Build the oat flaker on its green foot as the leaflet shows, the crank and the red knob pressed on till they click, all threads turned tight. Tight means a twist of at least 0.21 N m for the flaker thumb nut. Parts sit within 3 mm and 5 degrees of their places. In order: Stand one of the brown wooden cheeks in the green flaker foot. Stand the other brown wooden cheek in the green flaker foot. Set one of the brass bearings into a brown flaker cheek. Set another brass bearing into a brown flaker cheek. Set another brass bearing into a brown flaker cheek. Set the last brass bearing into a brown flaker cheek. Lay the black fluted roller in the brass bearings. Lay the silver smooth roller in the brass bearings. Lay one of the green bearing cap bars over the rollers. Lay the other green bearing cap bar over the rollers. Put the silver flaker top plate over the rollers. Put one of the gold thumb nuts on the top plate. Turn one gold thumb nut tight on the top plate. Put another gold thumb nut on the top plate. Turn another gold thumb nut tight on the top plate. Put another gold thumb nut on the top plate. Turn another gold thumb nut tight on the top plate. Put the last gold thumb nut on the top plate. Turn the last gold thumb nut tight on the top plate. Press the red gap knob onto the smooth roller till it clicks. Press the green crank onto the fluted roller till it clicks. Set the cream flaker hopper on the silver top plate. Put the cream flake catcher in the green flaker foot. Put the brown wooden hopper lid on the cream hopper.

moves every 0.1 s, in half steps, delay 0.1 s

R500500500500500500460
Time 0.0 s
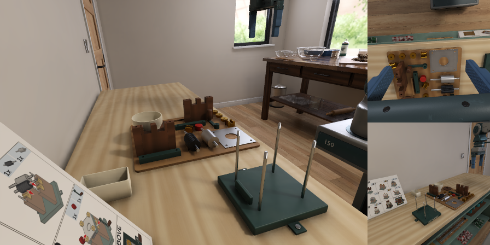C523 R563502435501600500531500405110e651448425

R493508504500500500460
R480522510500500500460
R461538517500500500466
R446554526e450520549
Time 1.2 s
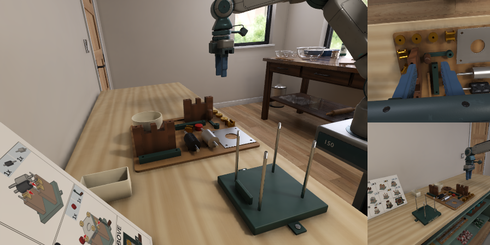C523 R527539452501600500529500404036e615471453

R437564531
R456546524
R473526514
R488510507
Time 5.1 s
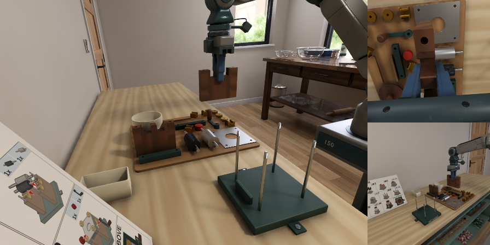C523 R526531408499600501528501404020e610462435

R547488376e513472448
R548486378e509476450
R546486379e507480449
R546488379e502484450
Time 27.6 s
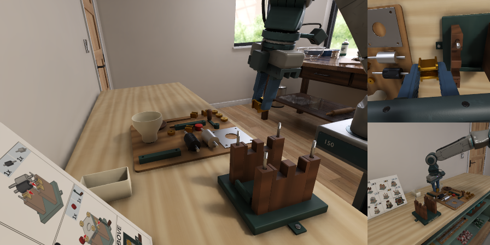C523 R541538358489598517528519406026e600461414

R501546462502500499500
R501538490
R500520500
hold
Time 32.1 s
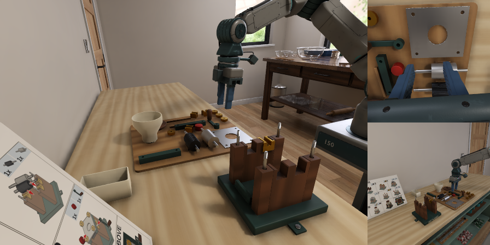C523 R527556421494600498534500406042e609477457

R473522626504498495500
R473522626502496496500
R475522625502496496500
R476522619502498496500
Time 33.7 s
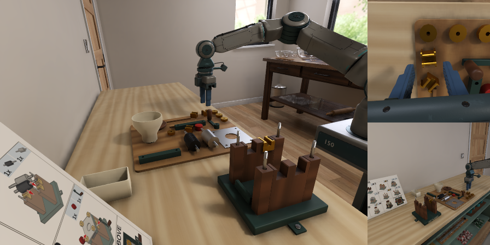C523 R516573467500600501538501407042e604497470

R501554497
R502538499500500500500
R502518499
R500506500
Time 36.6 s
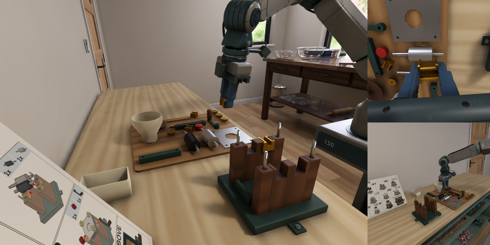C523 R527545387488598513531516406026e601467434

R514488377503502505500
R514498377503502505500
R515510381502502503500
R515518393502502503500
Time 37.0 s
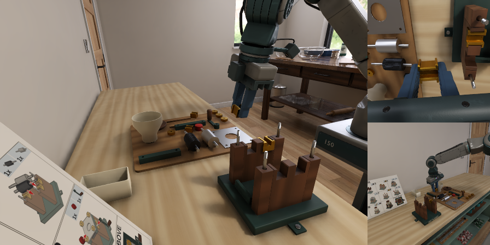C523 R530544361484598516529520406026e594466419

R510518419
R506514445
R503506475
R502502492
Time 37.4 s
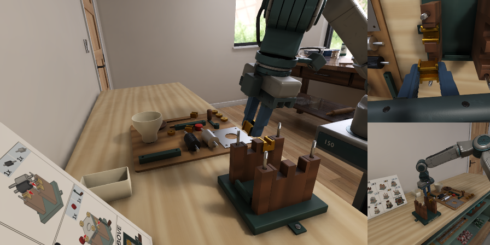C523 R532547348483597516528521406026e589469411

hold
hold
R500508500
R501516502
R501520502
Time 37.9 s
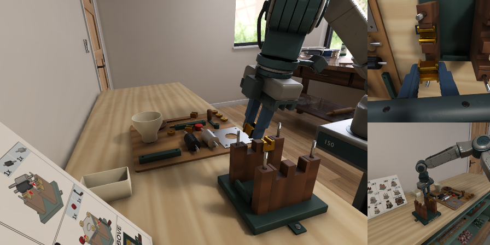C523 R532549348483597516528520406026e588469411

R501518502501500502500
R500516500
R500514500
R499508503
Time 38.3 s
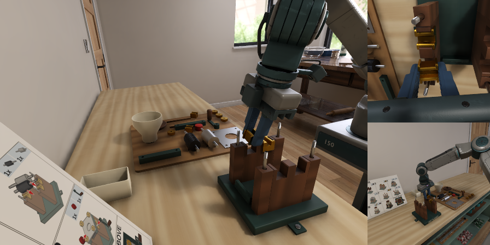C523 R532553348483597517528521406026e587470411

R501502506
R501498506
R501500506
R500502504498500497500
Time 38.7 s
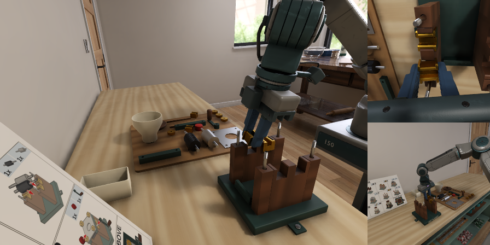C523 R532553349483597516528521406026e588470411

R499502503493500492500
R499506503487502487500
R499510503485502483500
R498516501484502482500
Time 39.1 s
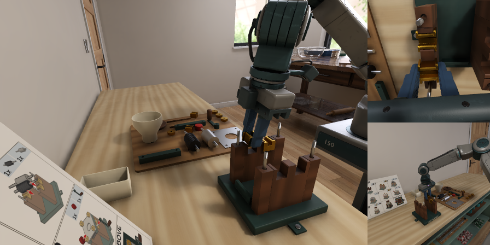C523 R532555350491599509528511405026e585473416

R498520501485500483500
R500522500491500489500
R500520500
R500512500499500498500
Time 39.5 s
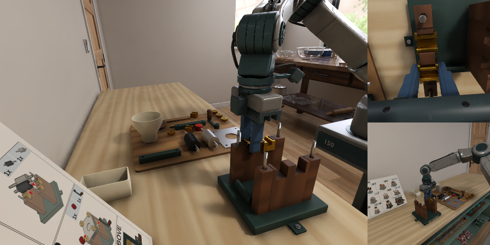C523 R532559350500600502529502404026e581478419

hold
hold
R500502500500500500514
hold
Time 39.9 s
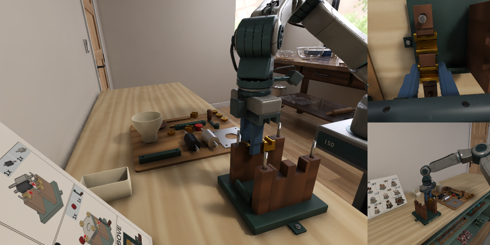C523 R532560350500600501529501404028e581478419

hold
hold
R500488500
R500470500
R498448504
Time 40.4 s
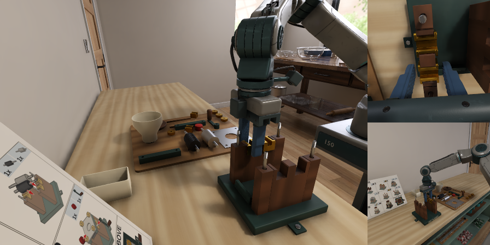C523 R532558350500600501529501404040e582478419

R496428509500496500500
R484440535500486500500
R467478573500470500500
R453514603500460500500
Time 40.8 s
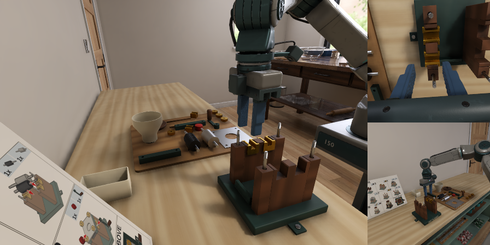C523 R531547352500600501533501406040e585475421

R449528613500458500500
R450530610500456500500
R450530610500456500500
R449530613500456500500
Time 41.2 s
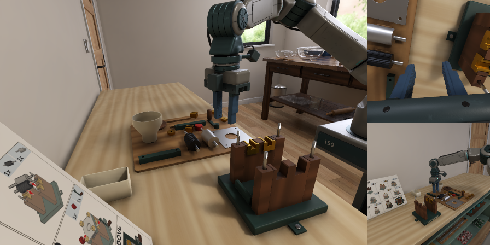C523 R519552377501600501563500422040e584484438

R451530612501456502500
R450530610501456502500
R450530610501456502500
R450530607500458500500
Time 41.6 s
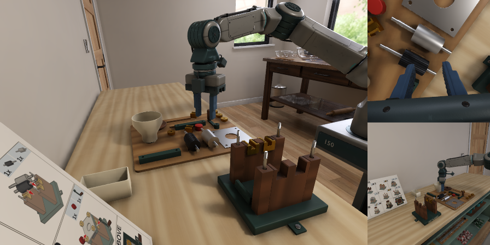C523 R508558401501600501584500446040e583494448

R454528602500460500500
R461524587501466502500
R473516563501474502500
R484508535501484502500
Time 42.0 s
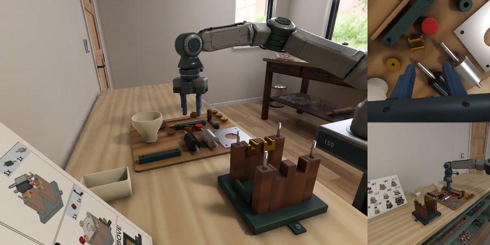C523 R499563421501600500595500470040e582502452

hold
hold
hold
R500500500
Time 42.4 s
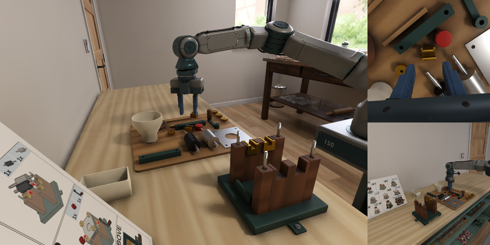C523 R497564423500600501597500475040e582503452

R500504500500500500496
R500518500
R500534500
R501550502
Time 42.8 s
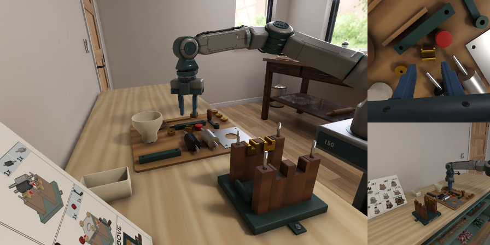C523 R497567423500600501597500475036e581505453

R501556502
R500550500
R500540500
R500532500
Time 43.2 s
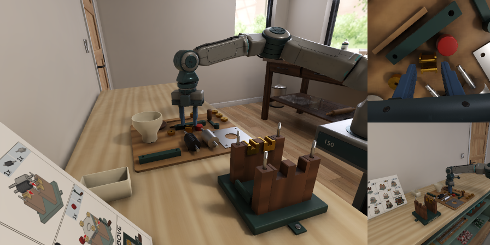C523 R497577424500600501597500475036e580509454

R500526500
hold
hold
hold
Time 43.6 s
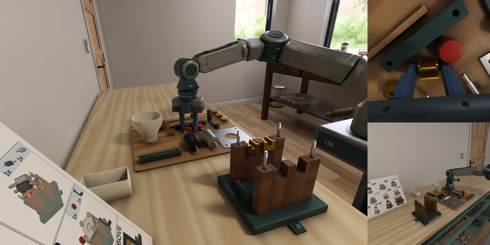C523 R497582424500600501597500475036e580511455

R500500500
R500500500500500500479
hold
hold
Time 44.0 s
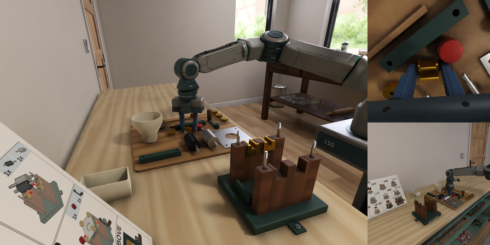C523 R497582424500600501597500475029e580511455

hold
R502496499
R502476496500502500500
R505452490
R514424466500506500500
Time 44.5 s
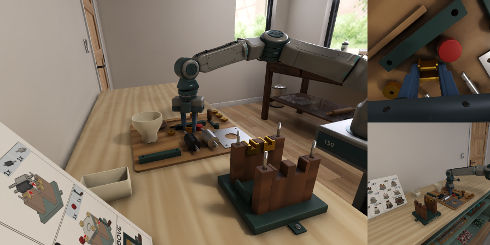C523 R498578423500600501597500474026e581508454

R524406439498510501500
R531396420498512501500
R537398414497514499500
R541406405495518499500
